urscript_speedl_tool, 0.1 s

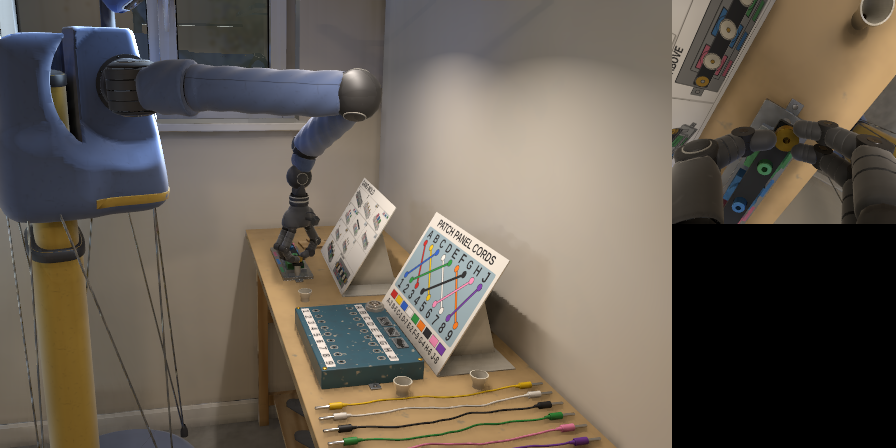R -103 647 1878, 0 100 -1, -75 -1 -66, 17, tips 0 -20 158, 15 20 159, -15 19 160. Base. Camera 1566, 1 27 96, 100 -2 0

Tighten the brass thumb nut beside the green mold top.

speedl(in_tool([0.000, 0.000, 0.000, 0.03, 0.02, 1.84]), a=5)
rq_move(250)
set_thumb([0.000, 0.000, 0.000])
set_index([0.000, 0.000, 0.000])
set_middle([0.000, 0.000, 0.000])
set_base([0.000, 0.000, 0.00])
